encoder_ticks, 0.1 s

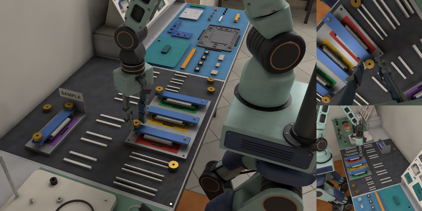R joints -33 25 -18 132 17 25 27, 366 97 848, 0 -1 -100, 43 90 0, 35. Torso joints 342. Base. Camera 22 748 1477, 30 -73 -62, -92 -38 0
1677,2327,1844,3552,2237,2337,2350,35,342,0,0,2048

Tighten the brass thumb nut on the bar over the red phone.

1756,2318,1931,3553,2153,2327,2097,35,342,0,0,2048
